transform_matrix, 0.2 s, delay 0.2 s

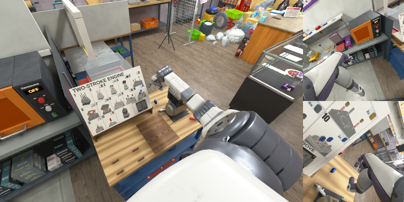R 589 -587 186, -6 -25 -97, 98 -21 0, 22, tips 17 22 106, 17 73 108, 7 44 74, -10 40 66, -21 39 59. L 396 466 514, 0 -17 -99, -100 -1 0, 96, tips 15 12 123, 21 -106 124, 4 -106 125, -13 -107 122, -28 -104 102. Base. Head -44 47. Camera 108 -55 815, 49 -48 -73, -70 -72 0
right matrix: 0.200 0.978 -0.059 0.589 0.945 -0.209 -0.253 -0.587 -0.260 -0.005 -0.966 0.186; gripper: 0.022; thumb: 0.017 0.022 0.106; index: 0.017 0.073 0.108; middle: 0.007 0.044 0.074; ring: -0.010 0.040 0.066; little: -0.021 0.039 0.059
left matrix: 0.006 -1.000 0.001 0.396 -0.985 -0.006 -0.172 0.466 0.172 0.000 -0.985 0.514; gripper: 0.096; thumb: 0.015 0.012 0.123; index: 0.021 -0.106 0.124; middle: 0.004 -0.106 0.125; ring: -0.013 -0.107 0.122; little: -0.028 -0.104 0.102
base: 0.000 0.000 0.000
head: -0.770 0.819

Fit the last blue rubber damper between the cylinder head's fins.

right matrix: 0.196 0.979 -0.061 0.614 0.934 -0.206 -0.291 -0.597 -0.297 0.000 -0.955 0.159; thumb: 0.016 0.021 0.107
left matrix: 0.005 -1.000 0.002 0.395 -0.985 -0.006 -0.173 0.466 0.173 -0.001 -0.985 0.514
